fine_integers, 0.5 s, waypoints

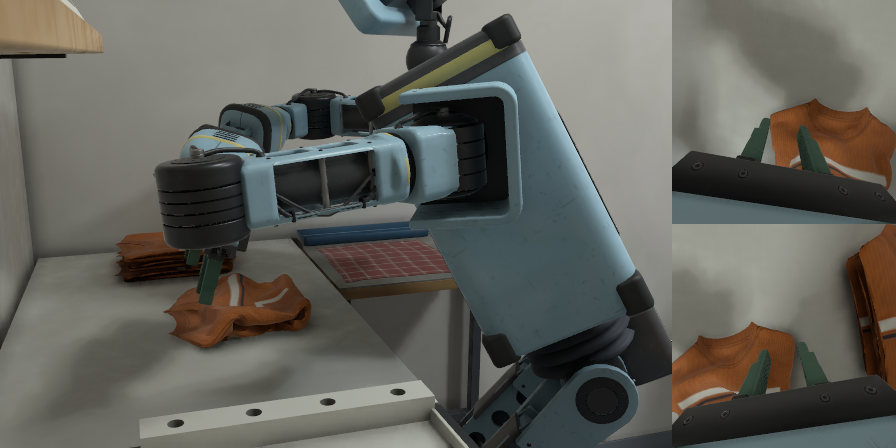R 552 4 886, 23 13 -96, 48 -87 0, 38. L 440 205 889, 24 12 -96, 46 -89 1, 38. Base. Camera -13 1209 1251, 23 -95 -23, -97 -23 -1
55232,379,88611,-29504,-7629,-4022,3842,43960,20497,88939,-29660,-7308,-4103,3836,0,0,0

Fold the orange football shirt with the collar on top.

56005,744,82482,-29709,-7699,-3073,3842,44235,20780,82868,-29905,-7696,-3139,3836,-6,1,-3
